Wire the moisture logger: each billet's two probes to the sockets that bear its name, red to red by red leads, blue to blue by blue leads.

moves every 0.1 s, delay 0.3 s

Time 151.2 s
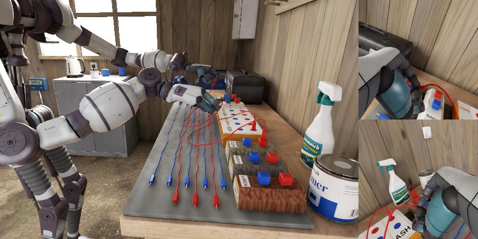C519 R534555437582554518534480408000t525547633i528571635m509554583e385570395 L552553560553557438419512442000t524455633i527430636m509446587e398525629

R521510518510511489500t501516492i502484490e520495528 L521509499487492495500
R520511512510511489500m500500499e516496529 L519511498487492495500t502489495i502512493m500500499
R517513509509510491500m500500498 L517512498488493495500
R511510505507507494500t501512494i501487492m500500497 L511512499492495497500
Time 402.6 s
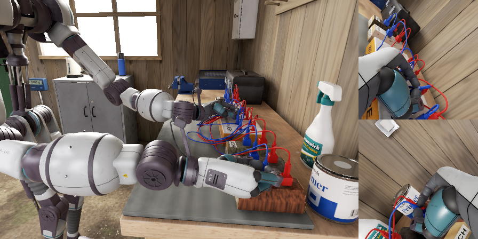C519 R550568360582521553554500416000t528546635i528570636m509556578e378561372 L562570469595521478477500403000t523452634i527429638m509444578e418559526

L497505501500500503500e500501504
L496505502501500505500
L495505503501500506500
L494505504501499506500
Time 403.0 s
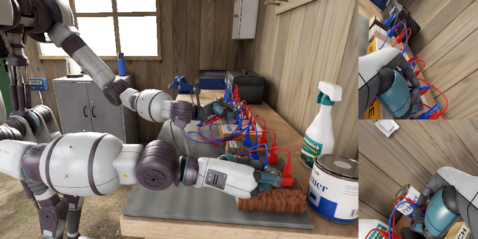C519 R550568360582521553554500416000t528546635i528570636m509556578e378561372 L561570469595521478477500403000t522452634i527429638m509444578e419559527

L494505504502499506500
L495506504502500506500
L495506504501500505500
L495506504501499504500
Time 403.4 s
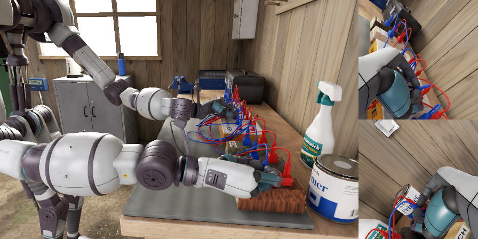C519 R550568360582521553554500416000t528546635i528570636m509556578e378561372 L560570469594528478477500403000t523453635i527429639m509444578e418559527

L496506503
L497506502
hold
hold
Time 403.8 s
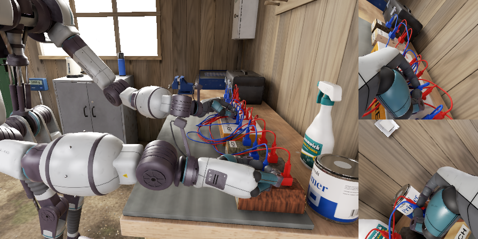C519 R550568360582521553554500416000t528546635i528570636m509556578e378561372 L559571470592532479477500403000t524453635i527429638m509444578e418560528

hold
L497505502
L497506502
L497508502
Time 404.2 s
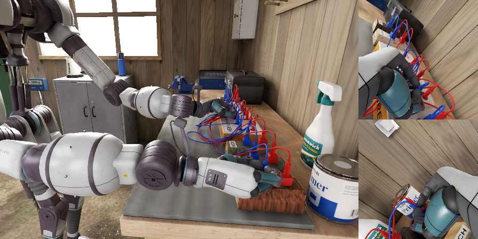C519 R550568360582521553554500416000t528546635i528570636m509556578e378561372 L559571470592533479478500403000t524454635i527429638m509444578e418560528

L497509502
L498510502
L499512502
L499513502
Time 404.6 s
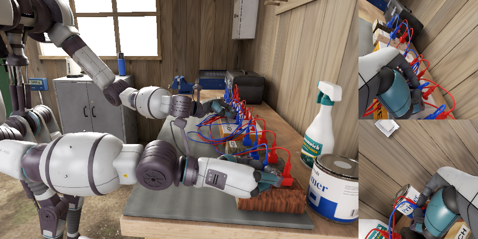C519 R550568360582521553554500416000t528546635i528570636m509556578e378561372 L559572470592533479477500403000t524454635i527429638m509444578e418560528

L500514502
L500514502
L500515502
L501515502
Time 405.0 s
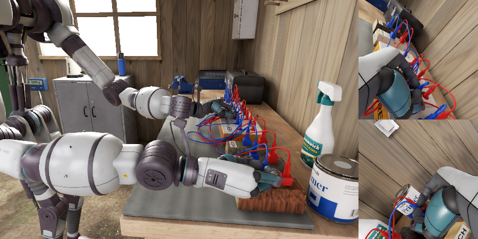C519 R550568360582521553554500416000t528546635i528570636m509556578e379561372 L559572470592533479478501403000t525454635i527430638m508444578e418560527

L501515502
hold
hold
L503514501
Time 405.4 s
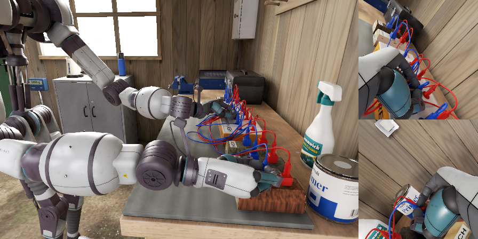C519 R550568360582521553554500416000t528546635i528570636m509556578e379560372 L559573470592535480478502403000t525454636i527430638m508444578e418559527

L504514501
L503514502
L502514503
L501514503
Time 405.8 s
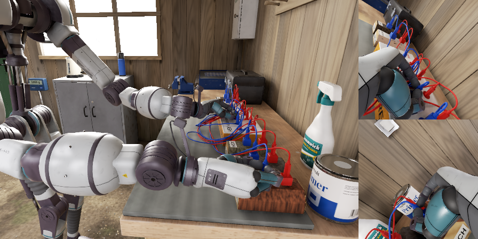C519 R550568360582521553554500416000t528546635i528570636m509556578e379561372 L559573470591536480478502402000t525454636i527430638m508444578e418559526

L500514502t504473483i506526482
R500506499 L501514500
L502514499
L502514500
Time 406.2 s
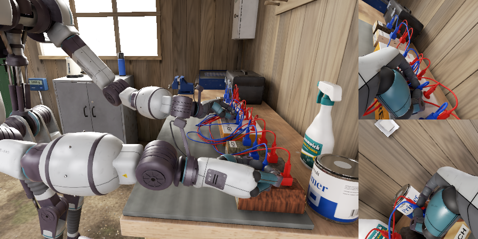C519 R550568360582521553554500416000t528546635i528570636m509556578e379561372 L559573471591536480478502402000t525454636i527430638m508444577e418560527

L502514502
hold
hold
R501505499t500519487i503482488 L502510501t503476485i505523484
R502504499t499513492i502488492 L502506501t502479487i504520486
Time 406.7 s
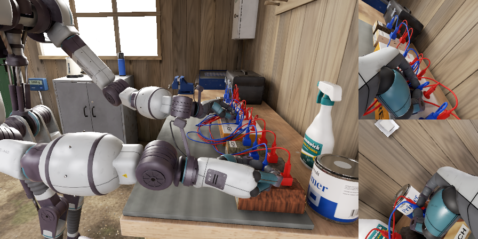C519 R550568360582521553554500416000t528546635i528570636m509556578e379561372 L559573471591536480478502402000t525454636i527430638m508444577e418560526

Rt500505498i501496498 L502505501t501484490i503515490m501501504
Rt500500501i500501500 Lt501495495i501504495m500502509
Rt500499500 Lt500503498i500496497m500501509
R501504500 Lt501504498i500495497m500502511
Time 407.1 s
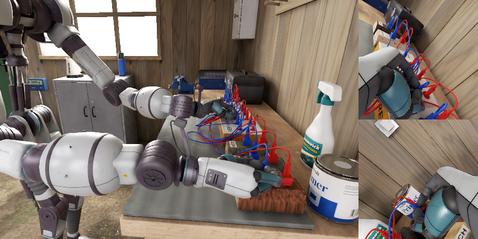C519 R550568359582521553554500416000t528545635i528570636m509556578e379561372 L560573470591536480478502402000t524454636i527430638m508444578e418560527

Rt500499499i500502500 Lt501505499m500499511
Rt500497499i500504500 Lm500497512
Rt500496500 L501509502499501500500t500501499m500495509
Rt500496500i499503500 Lm500496507
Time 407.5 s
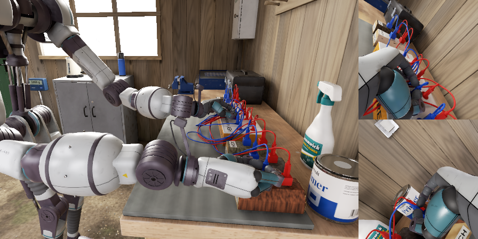C519 R550568359582521553554500416000t528543635i528571636m509556578e379561372 L560572470592534480478501402000t524458633i527425635m509448589e418560526

Rt499499500m500499503 Lt500499500i500501500m500497504
Rt498500500i499501500m500498508 Lt500502500i500499500
Rt497500499i499502499m500498509 L500509503t500502501
Rm500499509 Li499498500m500498501
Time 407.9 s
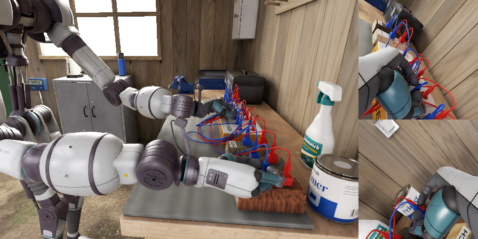C519 R550568359582521553554500416006t527540634i527575636m509556579e379561372 L560572470592534479478501402003t525459633i527425635m509445596e418560526

Rm500500507
R500503500 Lm500499500
R497502498 L496507504m500499500
R493501496e492499493 L492505506m500499499e495506511
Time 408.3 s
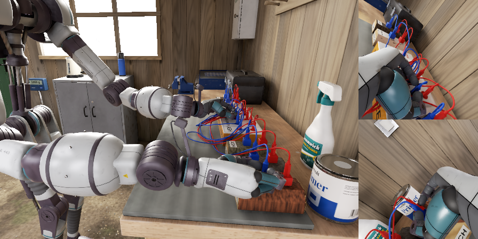C519 R550568359582521553554500416005t525540633i526577635m509554591e379561372 L560572470592534479478501403006t524460633i526423635m509445596e418560526

R488498493m500500501 L486501506
R483493491 L480496507m500500499
R479489493499501501500 L477490508499501500500m500500499
R476484496498502503500 L476484509500502501500
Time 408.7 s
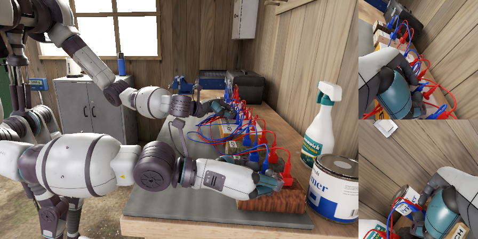C519 R547568357582521553554500416006t525540633i526577635m509554592e376561369 L557572471591534479477501403007t524461634i526423635m508444595e417561530

R470480505497503506500 L472479513501504503500m500501499e487510528
R463478513496505509500t500498500i500502500 L466477517502507506500t500502499i500498500e485510536
R460479519495507511500t499494500i499505500 L464477521503508507500t500505499i500495500e484510540
R460479523494507511500t499493500i499506500e480518523 L463477523503508507500t500506500i499494500e485507540
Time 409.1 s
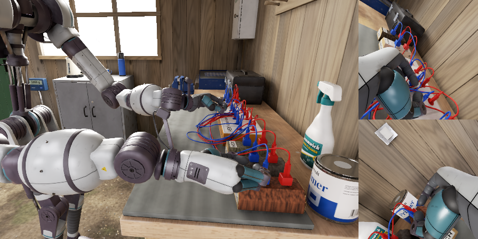C519 R535560356582528549551501414006t525540633i526577635m509554593e367566372 L545563476589538475473501404007t524461634i526423635m508445594e411566539

R461484527494506511500t500495500 L463480524503509507500e485505541
R463486528495506511500 L465481523503509507500e486502541
R467491528495506511500 L467487523503510508500e487499539
R472494526495506511500 L471490521503510508500e489497536
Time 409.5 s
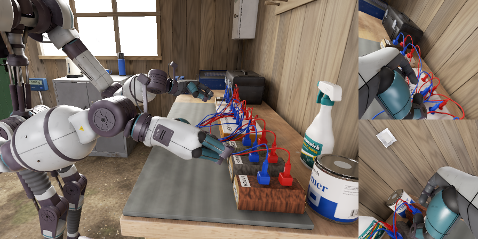C519 R517551365581545538542500409015t524533633i526583635m509554593e358575383 L528553485581547466461501408015t524466633i526417635m508445593e404569556

R481502519496504508500 L480499515503507506500e492498526
R490507511498502505500 L490506508502503504500e494500514
R497507504 L497505502
hold
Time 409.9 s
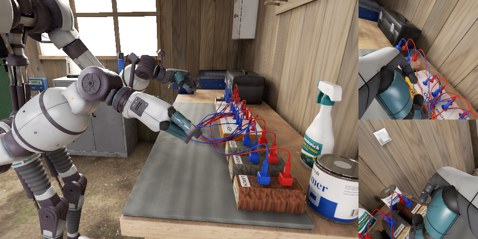C519 R506549374578556528535499406015t524533633i526583635m509554593e355578389 L517550492573556459451501413015t524467633i526417635m508445593e399569570

hold
hold
hold
hold
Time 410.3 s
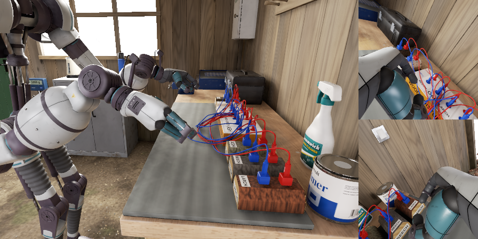C519 R505551374577557528534500406015t524533633i526583635m509554593e354579390 L516551492571557459450501413015t524467633i526417635m508445593e399569571

hold
R500503500
R500502500
hold
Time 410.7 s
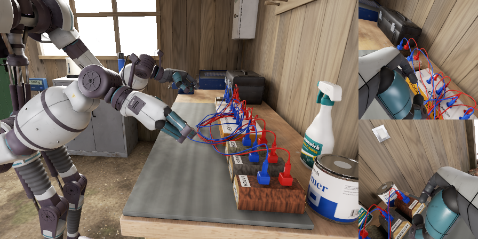C519 R505551375577557528534500406015t524533633i526583635m509554593e354579390 L516551493571557459450500413015t524467633i526417635m508445593e399569571

hold
Rt500499501i500502502
Rt501492510i498511512 L500501500500501500500
Rt501479519i496528519
Rt500462518i497537515 L500501500
